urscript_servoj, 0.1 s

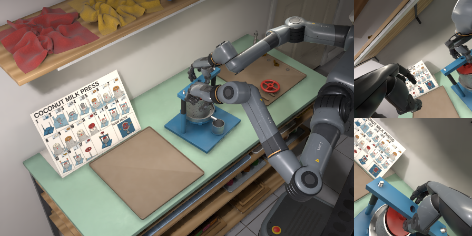R joints 85 13 -75 75 47 -82 87, 629 156 1033, 1 1 -100, 100 -7 1, 53, tips 17 12 123, 27 81 125, 6 81 125, -13 40 67. L joints -25 72 39 137 61 -62 33, 489 399 1162, 34 0 -94, -94 0 -34, 24, tips 17 -18 124, 26 -74 125, 6 -44 75, -13 -40 66. Torso joints 683. Base. Camera -144 1377 2236, 42 -57 -70, -81 -59 0
servoj([1.4848, 0.2242, -1.3125, 1.3169, 0.8276, -1.4391, 1.5108]) # right
rq_move(115) # right
set_thumb([0.017, 0.012, 0.123]) # right
set_index([0.027, 0.081, 0.125]) # right
set_middle([0.006, 0.081, 0.125]) # right
set_ring([-0.013, 0.040, 0.067]) # right
servoj([-0.4279, 1.2490, 0.6833, 2.3964, 1.0690, -1.0783, 0.5673]) # left
rq_move(191) # left
set_thumb([0.017, -0.018, 0.124]) # left
set_index([0.026, -0.074, 0.125]) # left
set_middle([0.006, -0.044, 0.075]) # left
set_ring([-0.013, -0.040, 0.066]) # left
set_torso([0.683])
set_base([0.000, 0.000, 0.0000])

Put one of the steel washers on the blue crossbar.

servoj([1.4934, 0.2222, -1.3043, 1.3111, 0.8341, -1.4449, 1.5034]) # right
set_thumb([0.017, 0.012, 0.124]) # right
set_middle([0.006, 0.082, 0.125]) # right
rq_move(190) # left
set_index([0.025, -0.073, 0.125]) # left
set_base([0.000, 0.000, 0.0001])
